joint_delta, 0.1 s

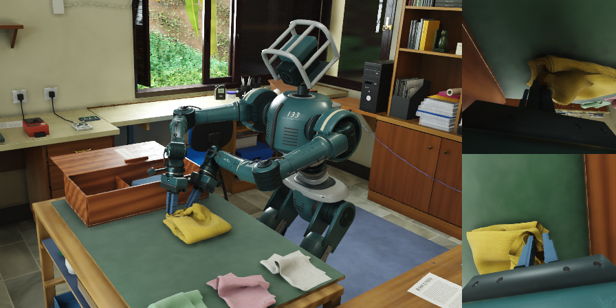R joints 84 27 -95 85 79 -68 -120, 545 -72 51, 20 16 -97, 3 -99 -16, 16. L joints 72 -2 -95 91 33 -99 96, 472 -70 51, 64 15 -76, -10 99 12, 3. Torso joints 342. Base. Camera 1239 1235 764, -55 -77 -32, -82 58 3

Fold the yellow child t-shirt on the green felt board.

R500500500500500500500502 L500500500501500499501513 B500500500
